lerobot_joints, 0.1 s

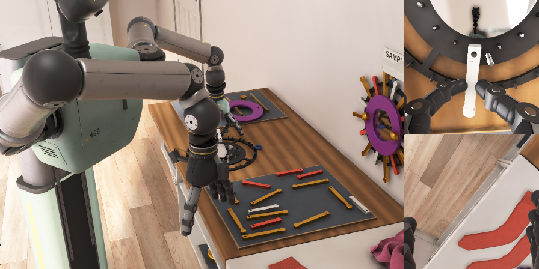R joints 127 20 -114 109 -69 29 86, 479 -74 269, 0 0 -100, 0 100 0, 126, tips 0 -75 145, 23 74 147, 0 74 147, -23 74 147. L joints 83 137 -110 100 -63 1 90, 28 685 40, 3 2 -100, -79 -61 -3, 7, tips 0 13 145, 23 -85 142, 0 -12 146, -23 -85 142. Torso joints 697. Base. Camera 1048 -889 939, -52 74 -43, 83 56 -4
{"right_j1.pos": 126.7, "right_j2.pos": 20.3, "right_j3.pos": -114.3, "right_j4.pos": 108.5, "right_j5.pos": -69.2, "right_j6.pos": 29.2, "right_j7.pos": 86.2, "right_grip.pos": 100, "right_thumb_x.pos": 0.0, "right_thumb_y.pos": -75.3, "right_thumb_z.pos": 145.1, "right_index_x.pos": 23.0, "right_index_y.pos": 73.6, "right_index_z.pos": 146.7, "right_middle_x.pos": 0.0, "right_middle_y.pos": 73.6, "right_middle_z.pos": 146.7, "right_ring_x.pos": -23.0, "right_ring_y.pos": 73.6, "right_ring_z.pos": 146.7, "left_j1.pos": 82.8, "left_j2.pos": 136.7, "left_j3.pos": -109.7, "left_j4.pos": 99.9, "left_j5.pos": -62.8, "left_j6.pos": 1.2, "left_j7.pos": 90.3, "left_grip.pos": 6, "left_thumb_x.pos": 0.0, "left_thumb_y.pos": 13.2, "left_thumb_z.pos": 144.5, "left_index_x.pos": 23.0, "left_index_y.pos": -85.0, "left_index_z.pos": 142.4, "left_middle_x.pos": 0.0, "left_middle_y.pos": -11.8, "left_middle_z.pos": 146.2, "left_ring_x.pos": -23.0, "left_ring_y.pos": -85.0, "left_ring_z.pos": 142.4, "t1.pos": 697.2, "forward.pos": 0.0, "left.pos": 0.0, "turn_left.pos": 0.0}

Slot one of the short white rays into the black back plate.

{"right_j1.pos": 126.7, "right_j2.pos": 20.3, "right_j3.pos": -114.3, "right_j4.pos": 108.6, "right_j5.pos": -69.2, "right_j6.pos": 29.2, "right_j7.pos": 86.2, "right_grip.pos": 100, "right_thumb_x.pos": 0.0, "right_thumb_y.pos": -75.3, "right_thumb_z.pos": 145.1, "right_index_x.pos": 23.0, "right_index_y.pos": 73.6, "right_index_z.pos": 146.8, "right_middle_x.pos": 0.0, "right_middle_y.pos": 73.6, "right_middle_z.pos": 146.8, "right_ring_x.pos": -23.0, "right_ring_y.pos": 73.6, "right_ring_z.pos": 146.8, "left_j1.pos": 82.9, "left_j2.pos": 137.0, "left_j3.pos": -110.2, "left_j4.pos": 100.3, "left_j5.pos": -62.4, "left_j6.pos": 0.7, "left_j7.pos": 90.3, "left_grip.pos": 0, "left_thumb_x.pos": 0.0, "left_thumb_y.pos": 1.3, "left_thumb_z.pos": 139.7, "left_index_x.pos": 23.0, "left_index_y.pos": -85.0, "left_index_z.pos": 142.4, "left_middle_x.pos": 0.0, "left_middle_y.pos": 6.5, "left_middle_z.pos": 138.0, "left_ring_x.pos": -23.0, "left_ring_y.pos": -84.9, "left_ring_z.pos": 142.5, "t1.pos": 697.3, "forward.pos": 0.0, "left.pos": 0.0, "turn_left.pos": 0.0}
